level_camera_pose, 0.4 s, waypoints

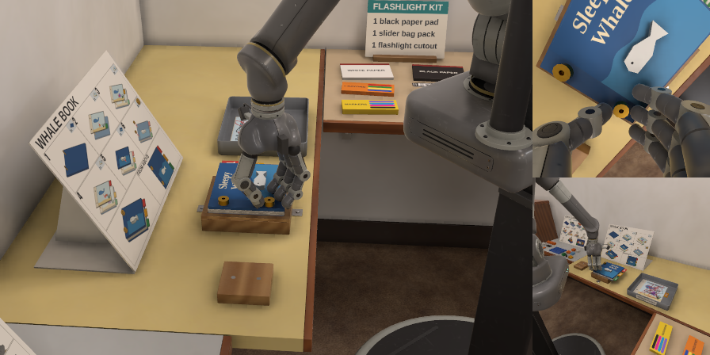R -2 725 1131, 0 100 0, 88 0 47, 23, tips 0 -24 176, 30 22 178, 0 23 178, -30 22 178. Base. Camera 804, -1 52 85, 100 1 0
R500681533500600500588500547023t500500500i500500500m500500500r500500500 B500500500

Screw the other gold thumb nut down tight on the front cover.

R499681533500600500516500599023t500501500
